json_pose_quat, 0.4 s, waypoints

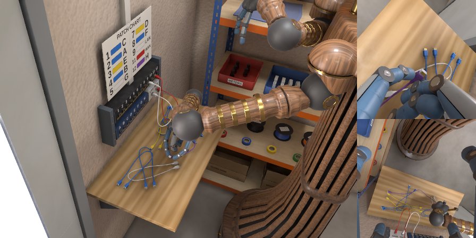R 355 -165 592, -19 15 -97, 43 90 5, 195, tips 0 -110 179, 109 0 179, 0 109 179, -109 0 179. L 585 246 121, 11 61 -79, 15 77 62, 0, tips 0 -21 146, 15 -2 179, 0 24 105, -16 -2 179. Base. Camera 266 1226 1254, 22 -72 -66, -94 -34 5
{"right": {"position": [0.355, -0.165, 0.592], "rotation": [0.112, -0.218, -0.968, -0.051], "gripper": 0.195, "thumb": [0.000, -0.110, 0.179], "index": [0.109, 0.000, 0.179], "middle": [0.000, 0.109, 0.179], "ring": [-0.109, 0.000, 0.179]}, "left": {"position": [0.585, 0.246, 0.121], "rotation": [0.029, 0.091, 0.941, 0.325], "gripper": 0.000, "thumb": [0.000, -0.021, 0.146], "index": [0.015, -0.002, 0.179], "middle": [0.000, 0.024, 0.105], "ring": [-0.016, -0.002, 0.179]}, "base": [0.000, 0.000, 0.000]}

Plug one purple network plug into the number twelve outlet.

{"left": {"position": [0.600, 0.284, 0.091], "rotation": [-0.010, -0.017, 0.945, 0.327], "thumb": [0.000, -0.026, 0.140], "index": [0.012, -0.002, 0.177], "middle": [0.000, 0.025, 0.110], "ring": [-0.014, -0.002, 0.178]}}
